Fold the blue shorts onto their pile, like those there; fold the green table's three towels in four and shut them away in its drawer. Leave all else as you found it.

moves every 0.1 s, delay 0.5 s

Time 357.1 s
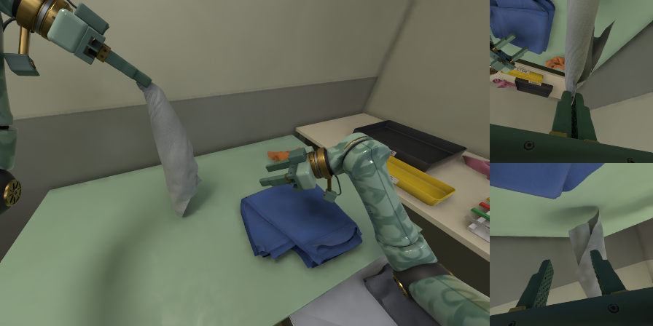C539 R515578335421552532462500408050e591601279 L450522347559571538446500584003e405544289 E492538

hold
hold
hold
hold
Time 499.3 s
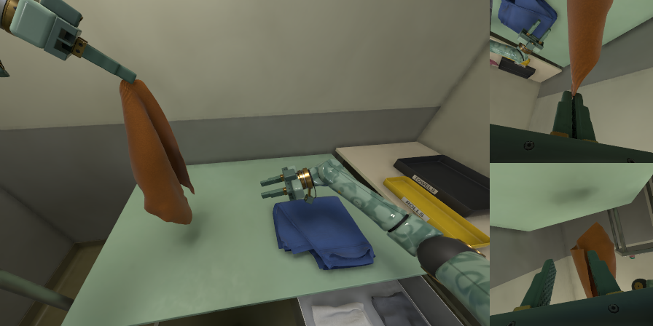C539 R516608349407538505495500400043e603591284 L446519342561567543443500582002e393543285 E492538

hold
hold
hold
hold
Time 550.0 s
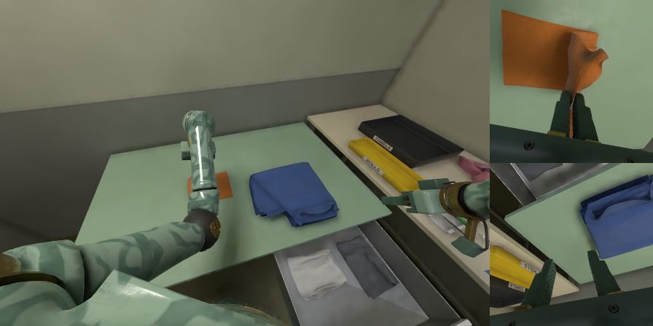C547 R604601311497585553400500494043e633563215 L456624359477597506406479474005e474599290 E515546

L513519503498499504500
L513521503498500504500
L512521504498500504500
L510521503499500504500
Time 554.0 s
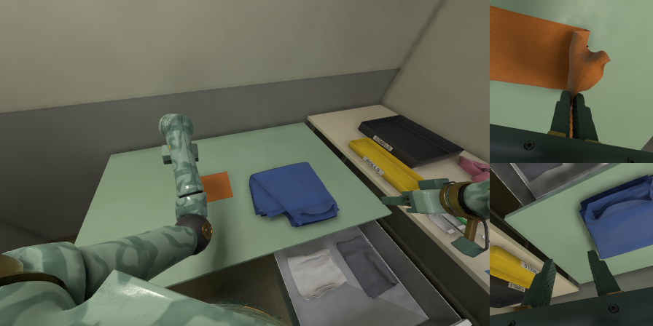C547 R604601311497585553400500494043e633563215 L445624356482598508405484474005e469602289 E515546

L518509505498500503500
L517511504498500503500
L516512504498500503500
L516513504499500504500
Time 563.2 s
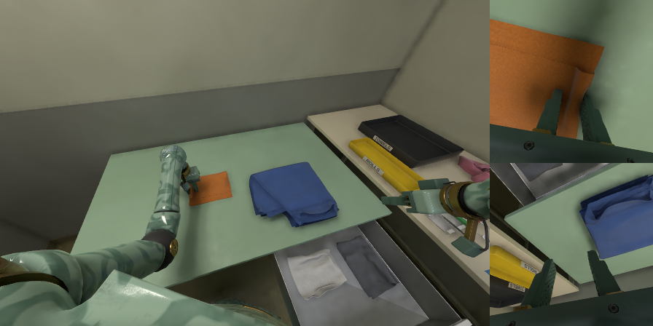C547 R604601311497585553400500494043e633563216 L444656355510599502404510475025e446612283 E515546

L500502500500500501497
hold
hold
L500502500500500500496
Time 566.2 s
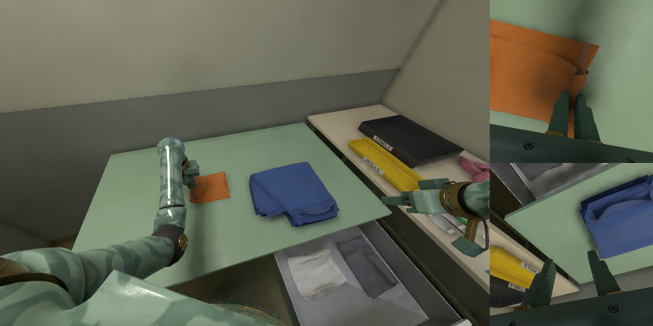C547 R604601311497585553400500494043e633563215 L445647355510599502404510475008e452610284 E515546

hold
Le493501500
Le480503499
Le469504498
Le464502498
Le461499499
Le459496501
Le458493503
L500500499e458489504
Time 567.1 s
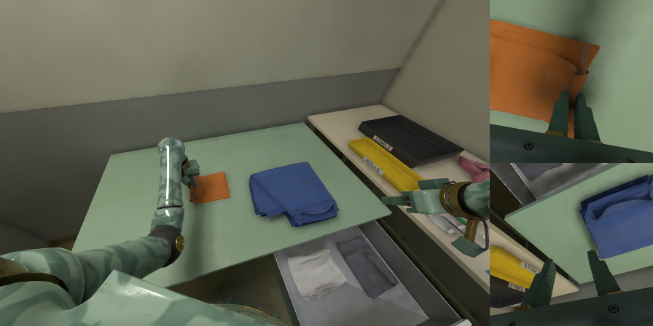C547 R604601311497585553400500494043e633563215 L445647355509600502404510475008e445611284 E515546

L500500499e458484506
Le461481508
L500500500e464479510
L500500500e466476511
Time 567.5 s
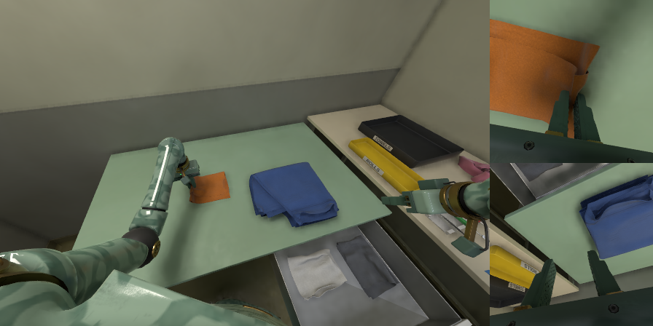C547 R604601311497585553400500494043e633563216 L445647355509600503404510475008e428610284 E515546

Le470474511
L500499499e474473512
L500499499499500499500e477472513
L499499500e481472513
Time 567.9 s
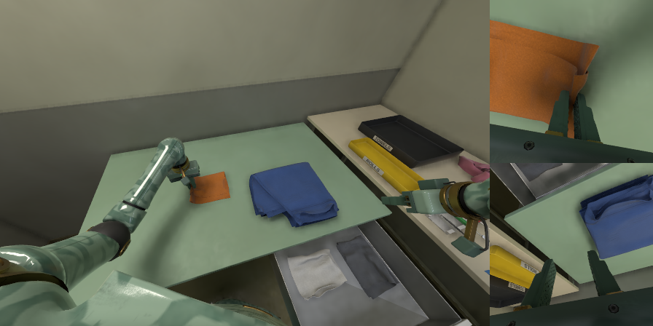C547 R604601311497585553400500494043e633563216 L445647355509600503404510475008e412602288 E515546

Le484472512
L499499500e487473512
Le490474511
Le492474511
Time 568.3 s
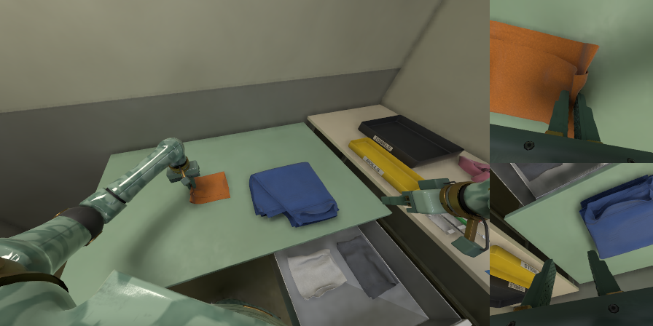C547 R604601311497585553400500494043e633563215 L446647355509600503404510475008e403594291 E515546

L502493501e495478511
L506481502500501501500e499483510
L511472503500503502500
L512468503499503502500
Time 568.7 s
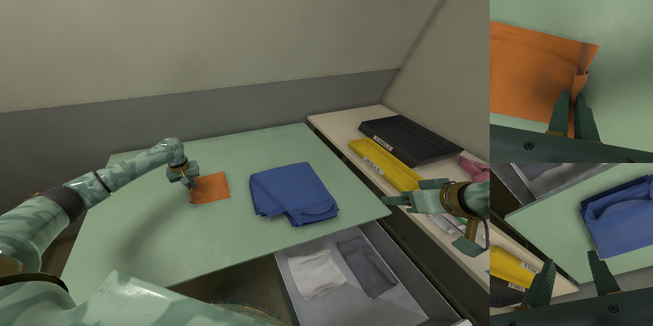C547 R604601311497585553400500494043e633563215 L445647355510600502404510475008e396582296 E515546

L512469502499503502500
L510471503499503503500
L509473502500503503500
L507474502500503502500
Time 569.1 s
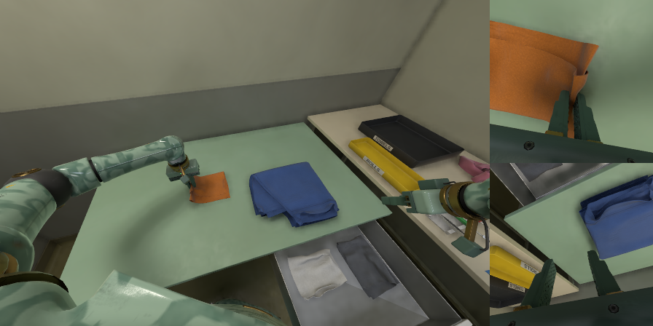C547 R604601311497585553400500494043e633563215 L447642355509600502403509476008e394572302 E515546

L506475501500505502500
L505476500501509501500
L504478499502512501500
L504478498502513500500
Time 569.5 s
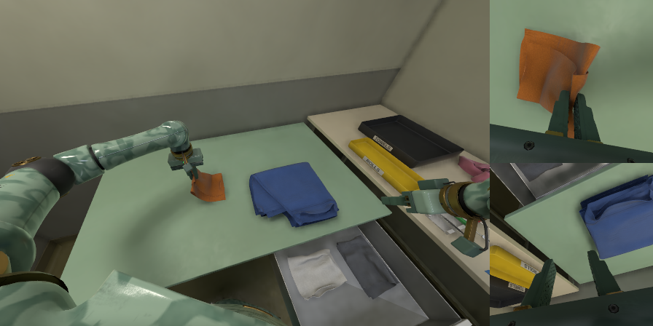C547 R604601311497585553400500494043e633563215 L451630356506600501402506480008e396569305 E515546

L504478497502514500500
L504479496502514501500
L504481496502513501500
L504482496502513500500
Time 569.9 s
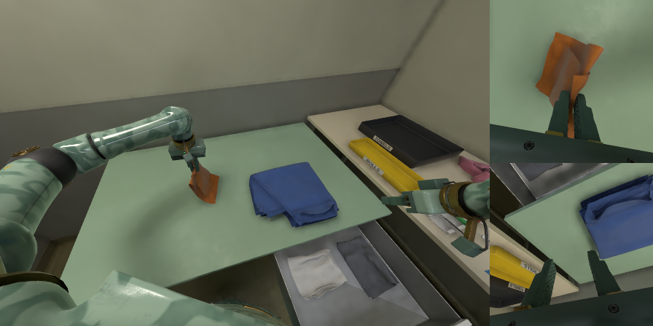C547 R604601311497585553400500494043e633563215 L454620357503600502401504488008e398565308 E515546

L503483496502514500500
L502485495502514501500
L501486495502514501500
L501487496501514501500
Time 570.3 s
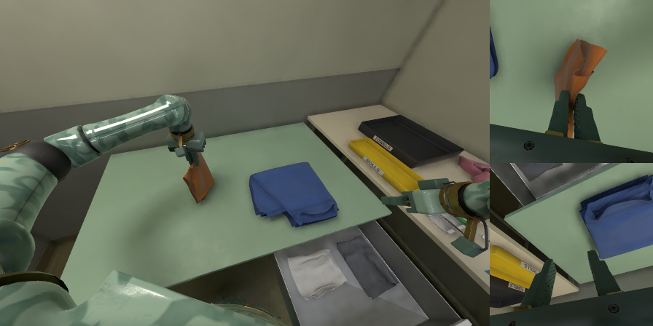C547 R604601311497585553400500494043e633563215 L456611356503600504400503509008e397561309 E515546

L501488496501515501500
L501489496501515501500
L501488496500515501500
L501488496500515502500
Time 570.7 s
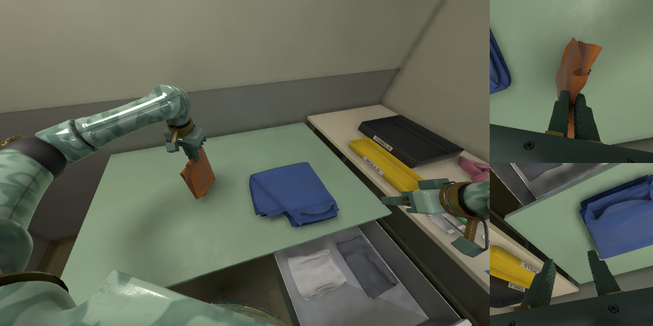C547 R604601311497585553400500494043e633563215 L457604354504600507404501529008e396559309 E515546

L501488495500515502500
L501489495501515501500
L501489496501515501500
L500490496500515501500
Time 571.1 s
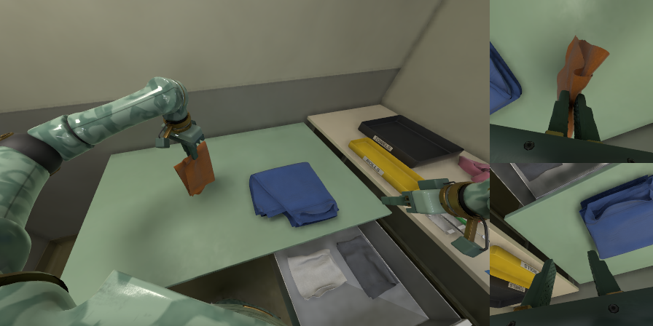C547 R604601311497585553400500494043e633563215 L458598352504600508414499551008e395556309 E515546

L500491496500515501500
L500491495501515501500
L500491495501515501500
L500492495501515501500
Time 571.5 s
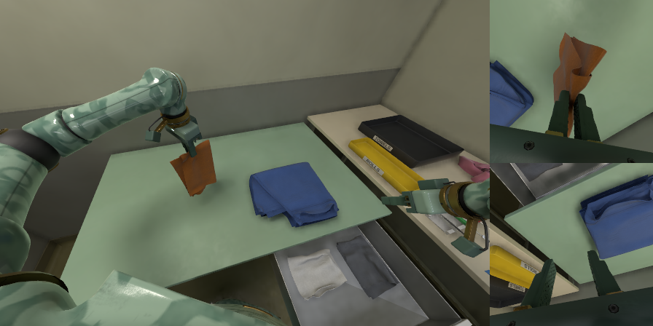C547 R604601311497585553400500494043e633563215 L458593350504600509428497569008e395555309 E515546

L500493495500515502500
L499493496500515502500
L499494495501515501500
L499495495501515501500
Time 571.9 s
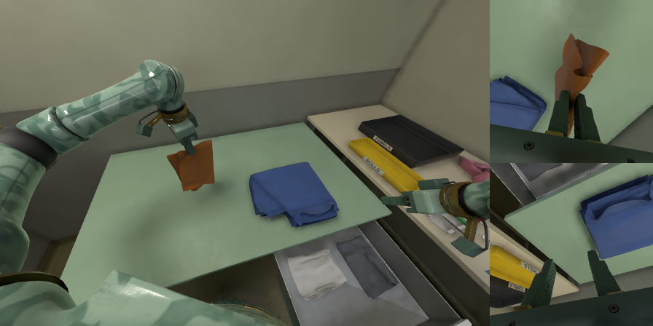C547 R604601311497585553400500494043e633563215 L458590349504600509443495582008e395554309 E515546

L498496495501515501500
L498497495500515501500
L499498495500512501500
hold
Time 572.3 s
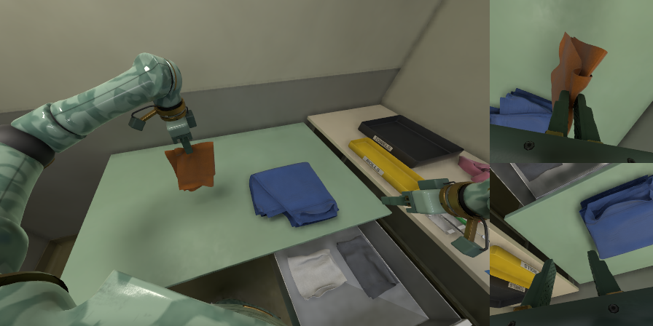C547 R604601311497585553400500494043e633563215 L458586347504600509465493594008e394553309 E515546

L500499499
L500499500500500500500
hold
hold
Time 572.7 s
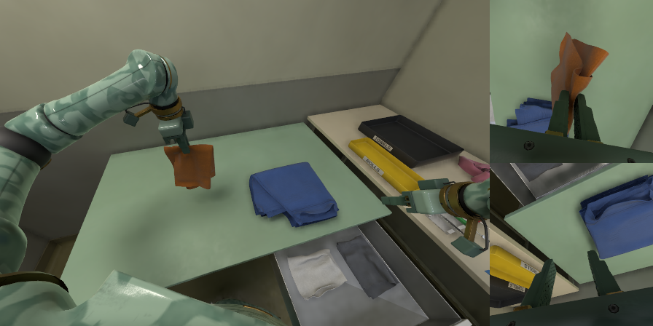C547 R604601311497585553400500494043e633563215 L457585345504599509485492598008e393553308 E515546

hold
hold
hold
hold
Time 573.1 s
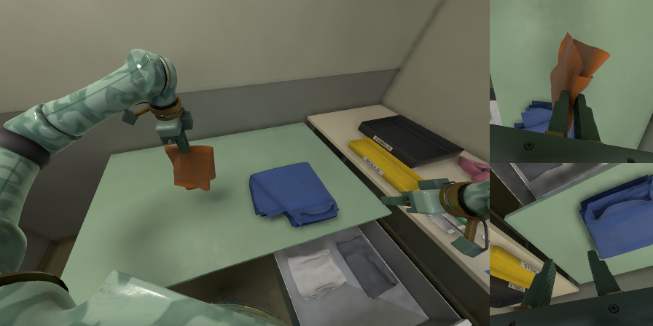C547 R604601311497585553400500494043e633563215 L457585345504599509490491599008e393553308 E515546

hold
hold
hold
hold
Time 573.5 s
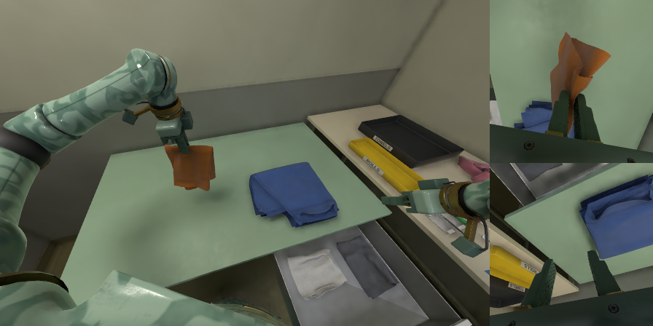C547 R604601311497585553400500494043e633563215 L457585345504599509490491599008e393553308 E515546

hold
hold
hold
hold
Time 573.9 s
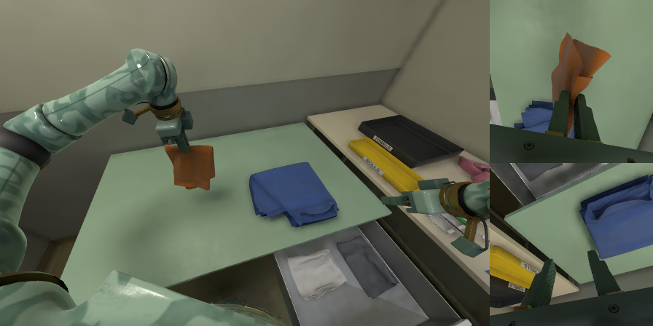C547 R604601311497585553400500494043e633563215 L457585345504599509490491599008e393553308 E515546

hold
hold
hold
B500500496
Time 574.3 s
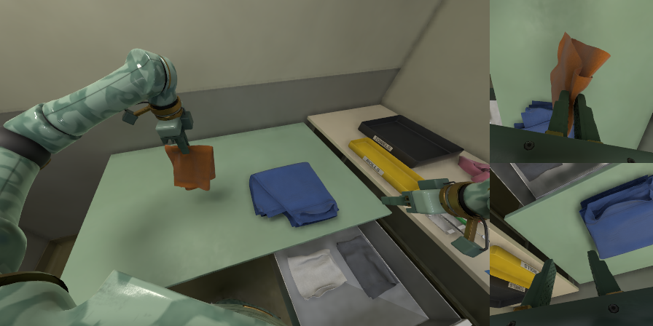C547 R604601311497585553400500494043e633563215 L457585345504599509490491599008e393553308 E515546

B500500487
B500500476
B500500465
B500500455
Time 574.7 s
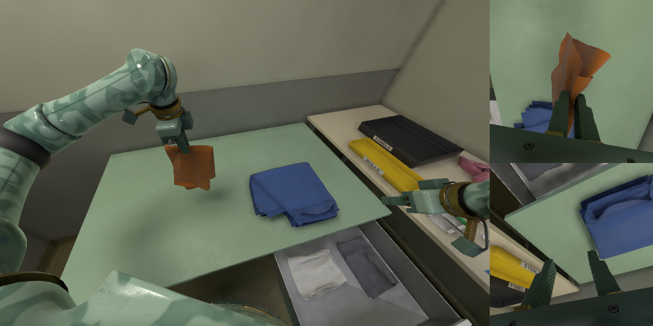C547 R604601311497585553400500494043e633563215 L457585345504599509490491599008e393553308 E515546

B500500444
B501500437
B501501431
B500501425
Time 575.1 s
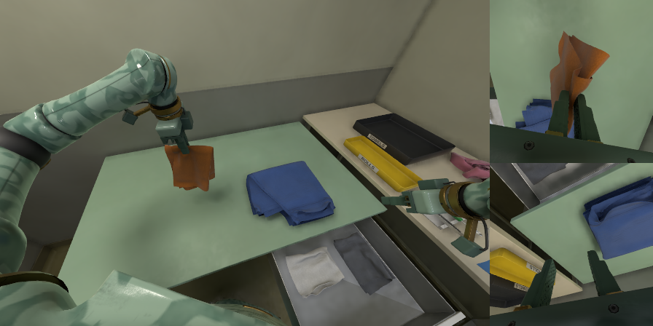C547 R604601311497585553400500494043e633563213 L457585345504599509490491599008e395553309 E515546

B500500422
B500500420
B501500419
B501500421
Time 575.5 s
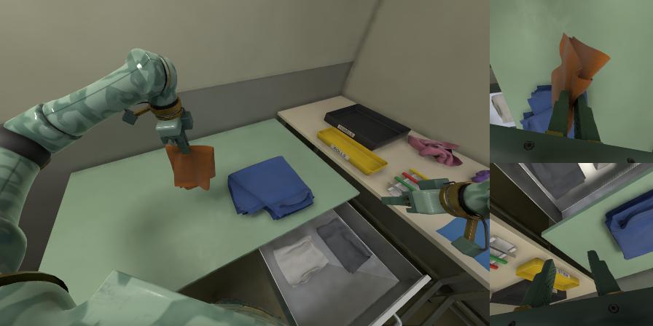C547 R604601311497585553400500494043e633563216 L457585345504599509490491599008e393553308 E515546

L499500500 B500500425
B500500432
B500501436
B500501445
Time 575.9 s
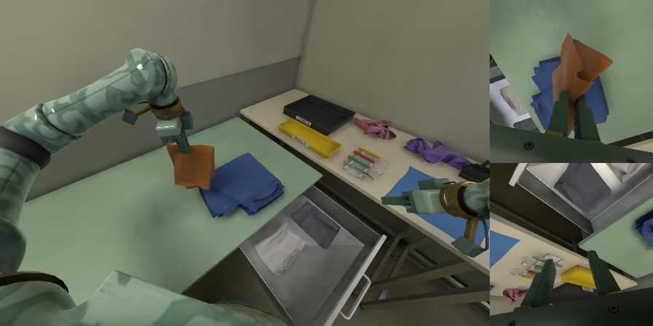C547 R604601311497585553400500494043e633563211 L457585345504600509490491599008e396553311 E515546

B500500454
B501500465
B500500476
B500500488
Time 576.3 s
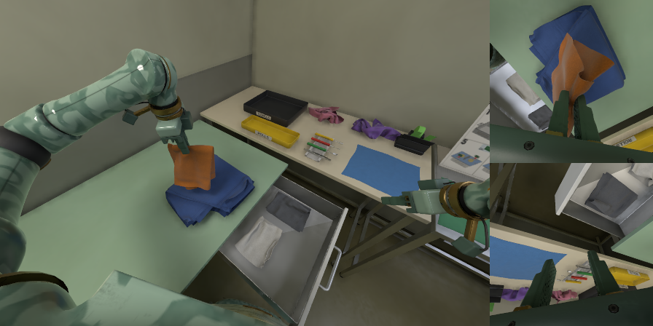C547 R604601311497585553400500494043e633563215 L457585345504600509490491599008e393553308 E515546

hold
hold
hold
hold
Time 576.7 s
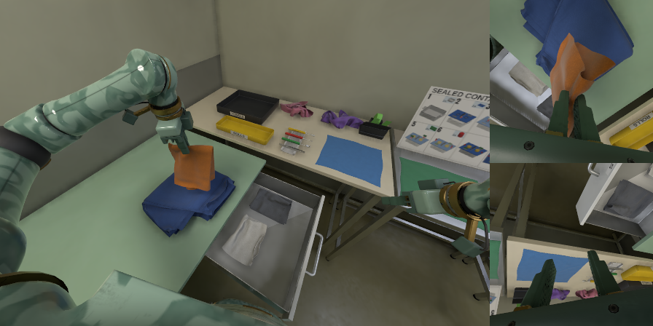C547 R604601311497585553400500494043e633563215 L457585345504600509490491599008e394553309 E515546

hold
hold
E489507
E467522
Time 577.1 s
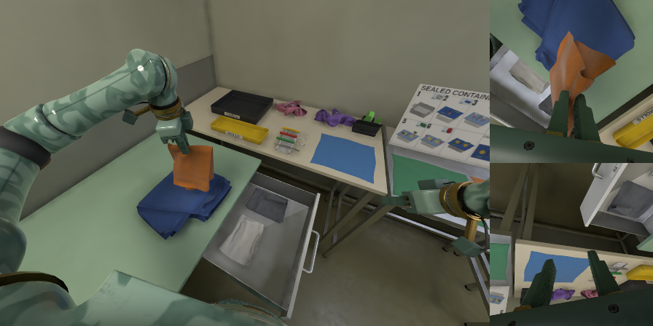C547 R604601311497585553400500494043e633563215 L457585345504599509490491599008e393553308 E515546

E445537
E439540
E455529
hold
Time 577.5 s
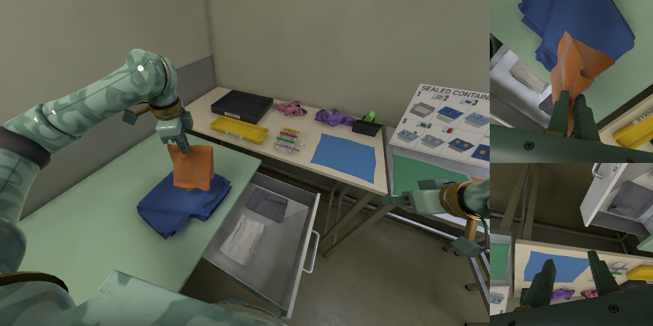C547 R604601311497585553400500494043e633563216 L457585345504599509490491599008e393553308 E515546

hold
hold
hold
hold
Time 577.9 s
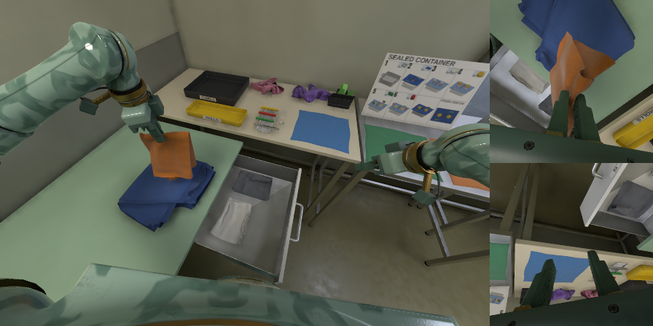C554 R588599329488585551403500476043e634561240 L438583337503599510473491596008e382551289 E505553

hold
hold
hold
hold
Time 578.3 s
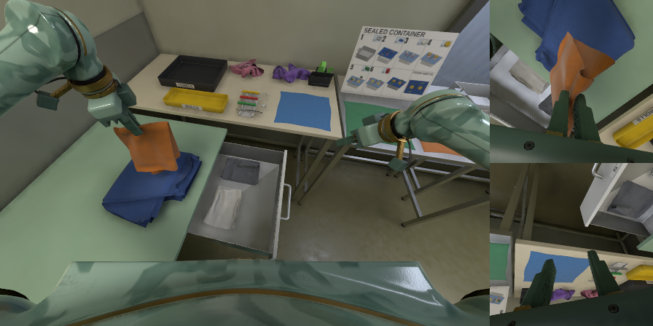C557 R580598337483585550405500468043e633560253 L429582332502599510464491593008e377550280 E500556

hold
hold
L517502494500503500500
L534504489499506501500
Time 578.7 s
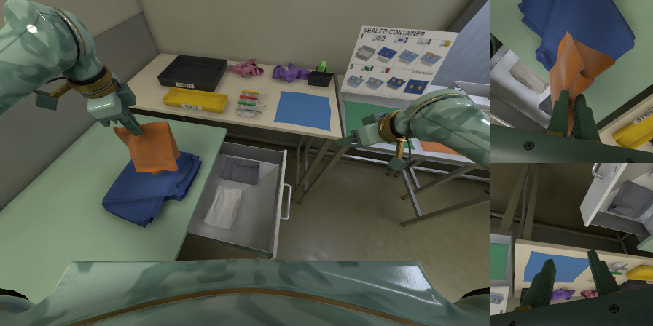C557 R579598337483585550405500468043e633560253 L429582331502599510464491593008e377550279 E500556

L541505486499507501500
L540505486499508501500
L538506486499508500500
L536507486498507500500
L535507487498507500500e523506519
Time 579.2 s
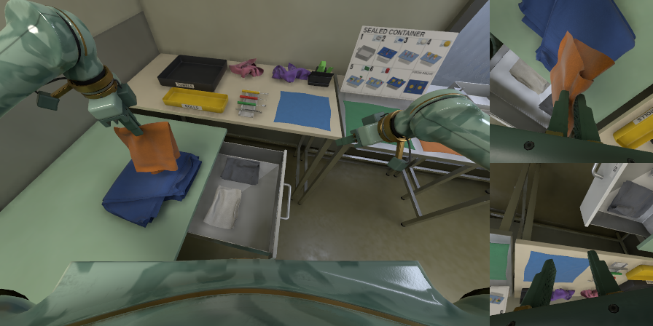C557 R580598337483585550405500468043e633560253 L434583330502600510467491594008e380550283 E500556

L535507486499508500500e524507518
L534507486499508500500e524506517
L532507487499507501500e524504516
L531508487499507501500
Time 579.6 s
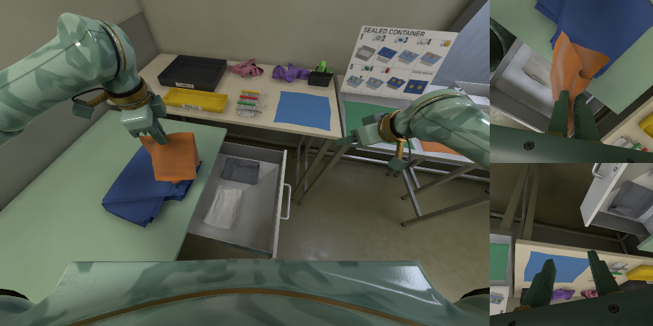C557 R579598337483585550405500468043e633560253 L450585324501600508478492597008e388550291 E500556

L529508487499507500500
L527509487499507500500
L526509487499507500500
L525509487499506500500
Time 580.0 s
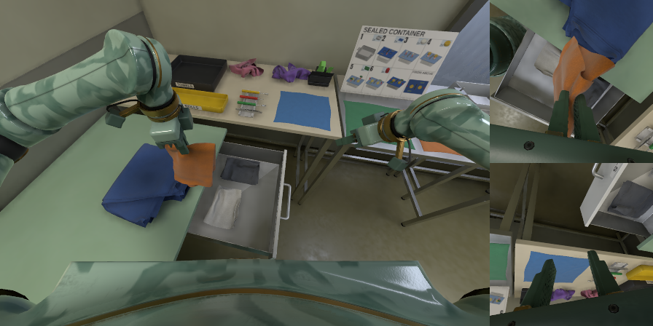C557 R579598337483585550405500468043e633560253 L463588319501600506488494599008e395552297 E500556

L524509486499505500500e523510507
L525509485499504500500
L524510485499504500500
L524510484499504500500
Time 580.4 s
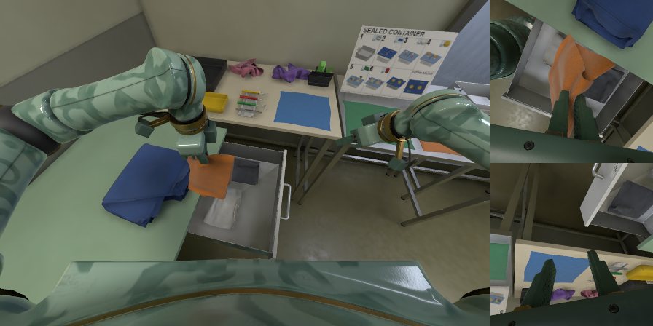C557 R579598337483585550405500468043e633560253 L477592313500600504499496600008e408555303 E500556

L523511483500504500500
L522511484500504500500
L521511484499504499500e521514500
L519512485499504499500e520516498
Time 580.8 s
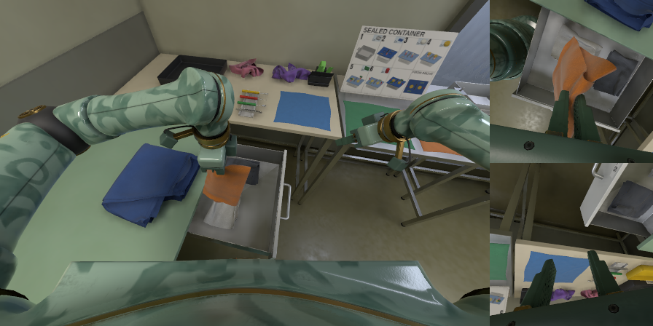C557 R579598337483585550405500468043e633560253 L488596307500600503506497600008e418558306 E500556

L516513486500504500500e518514497
L514514487499504500500
L512513488499504500500
L509514490499504500500
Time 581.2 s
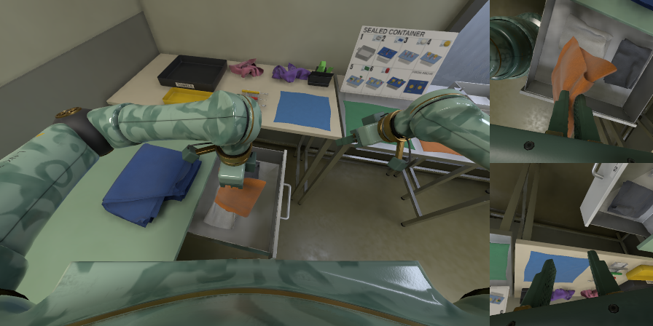C557 R579598337483585550405500468043e633560253 L498601300500600502512498599008e428562307 E500556

L505515493500504500500
L502517494
L501518495501501499500
L500520496e498522489
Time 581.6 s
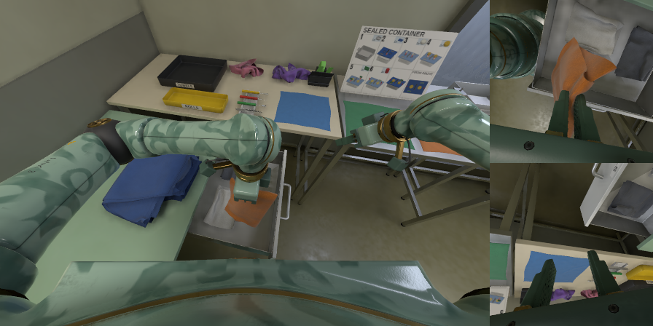C557 R579598337483585550405500468043e633560253 L504607295500600501518499598008e434567306 E500556

L500522496501500500500e498524487
L500524496502500500500
L500524497
L500525497501500499500
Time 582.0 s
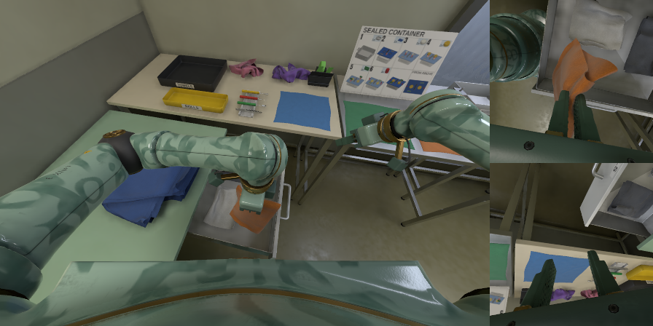C557 R579598337483585550405500468043e633560253 L507614291500600500522500597008e436574303 E500556

L500525497501500499500
L499525497502500500500
L500524498e498520483
L500522498501500499500e497518483
